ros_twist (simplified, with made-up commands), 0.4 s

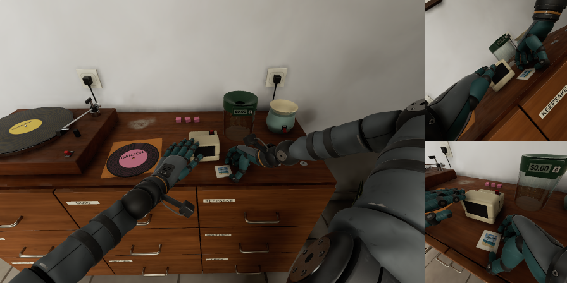R 401 -435 723, 36 46 -81, 79 -61 0, 33, tips 16 14 109, 16 80 110, 6 44 74, -10 40 66, -21 39 59. L 471 -321 739, 24 -50 -83, -35 75 -55, 30, tips 55 -104 74, 27 -144 97, 5 -154 102, -18 -145 97, -40 -123 85. Camera 114 -67 1202, 55 -57 -61, -72 -69 0

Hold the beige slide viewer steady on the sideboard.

right_twist: {linear: {x: -0.002, y: 0.000, z: -0.008}, angular: {x: 0.00, y: 0.00, z: 0.00}}
right_gripper: {position: 0.033}
right_thumb: {thumb_x: 0.000, thumb_y: 0.000, thumb_z: 0.000}
right_index: {index_x: 0.000, index_y: 0.000, index_z: 0.000}
right_middle: {middle_x: 0.000, middle_y: 0.000, middle_z: 0.000}
right_ring: {ring_x: 0.000, ring_y: 0.000, ring_z: 0.000}
right_little: {little_x: 0.000, little_y: 0.000, little_z: 0.000}
left_twist: {linear: {x: 0.001, y: 0.001, z: -0.019}, angular: {x: 0.00, y: 0.00, z: 0.00}}
left_gripper: {position: 0.030}
left_thumb: {thumb_x: 0.000, thumb_y: 0.000, thumb_z: 0.000}
left_index: {index_x: 0.000, index_y: 0.000, index_z: 0.000}
left_middle: {middle_x: 0.000, middle_y: 0.000, middle_z: 0.000}
left_ring: {ring_x: 0.000, ring_y: 0.000, ring_z: 0.000}
left_little: {little_x: 0.000, little_y: 0.000, little_z: 0.000}
